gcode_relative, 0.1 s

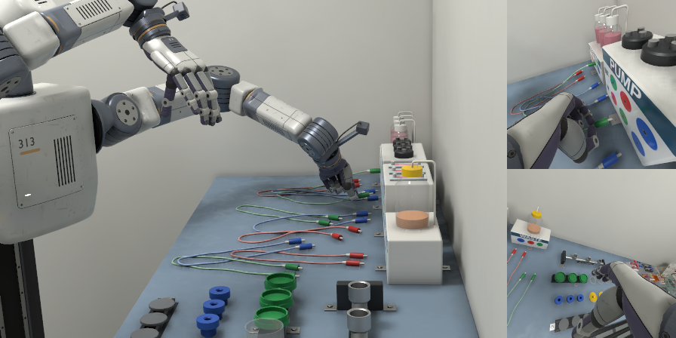R 445 77 345, 0 0 -100, 100 0 0, 96, tips 15 -12 123, 21 106 124, 4 106 125, -13 107 122, -28 104 102. L 400 675 25, 33 21 -92, 60 -80 4, 0, tips 17 -37 107, 20 -52 108, 7 -44 66, -10 -42 59, -21 -41 53. Base. Camera 1455 -973 614, -62 74 -25, 78 63 -5

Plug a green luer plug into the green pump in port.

T2 G91 G1 X-0.4 Y0.1 Z-0.2
